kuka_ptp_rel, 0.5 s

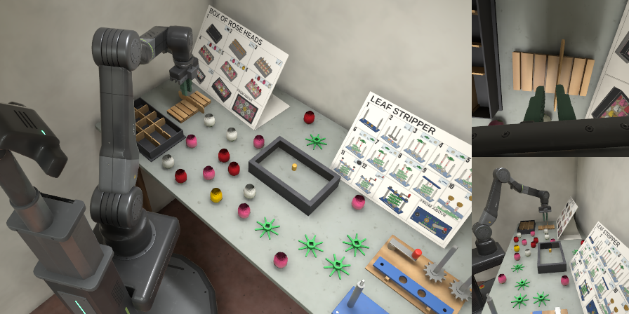R joints -4 39 73 0 69 113, 609 -22 92, -1 0 -100, 94 -33 -1, 16. Torso joints 346. Base. Camera -513 -497 1151, 62 16 -77, 25 -97 0

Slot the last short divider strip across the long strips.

PTP_REL {A1 0.75, A2 1.63, A3 -1.25, A4 0.07, A5 -0.68, A6 8.30}
